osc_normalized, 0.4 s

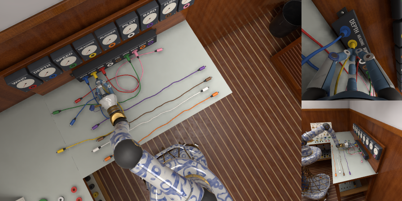R 724 134 911, 100 0 -9, 5 -85 53, 0, tips 0 -5 147, 3 4 147, -6 5 148. Base. Camera 342 50 2018, 16 -9 -98, -50 -87 0

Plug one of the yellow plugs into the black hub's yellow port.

[0.011, 0.001, 0.005, 0.000, 0.000, 0.000, 0.04, 0.000, 0.000, 0.000, 0.000, 0.000, 0.000, 0.000, 0.000, 0.000, 0.000, 0.000, 0.000]
